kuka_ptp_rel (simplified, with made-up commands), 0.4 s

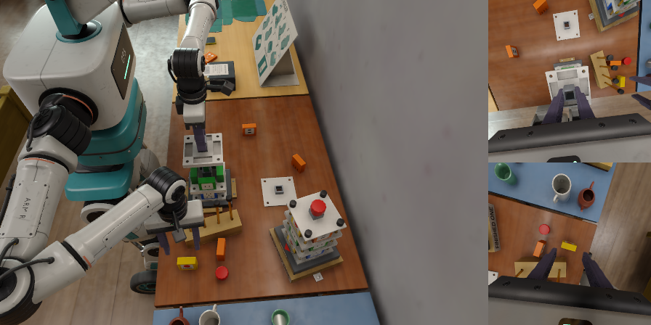R joints 110 95 -124 140 -104 87 -49, 251 -371 134, -4 -8 -100, -99 -10 5, 65. L joints 102 -8 -88 91 -78 90 99, 317 -120 258, 0 0 -100, -1 -100 0, 27. Torso joints 386. Base. Camera 391 -721 931, 5 61 -79, 100 -9 -1

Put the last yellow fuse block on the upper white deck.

R: PTP_REL {A1 -7.64, A2 -2.55, A3 -5.86, A4 -2.09, A5 -11.82, A6 -9.49, A7 10.84}
L: PTP_REL {A1 -0.37, A2 -0.03, A3 -0.44, A4 0.19, A5 -0.39, A6 -0.39, A7 0.13}
L: GRIP(19.3)
